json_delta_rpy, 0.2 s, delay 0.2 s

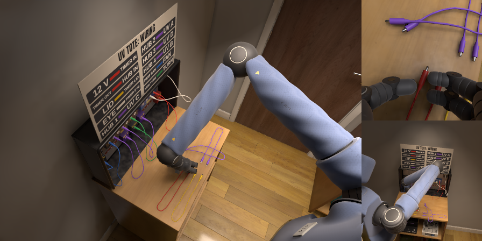R 649 -96 22, 6 -38 -92, -82 -55 17, 15, tips 0 -19 158, 15 18 159, -15 18 159. Base. Camera 311 341 1132, 41 -45 -79, -68 -73 7

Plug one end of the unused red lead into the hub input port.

{"arm": {"position": {"x": -0.1, "y": 0.6, "z": -4.6}, "grip": 0.06}}
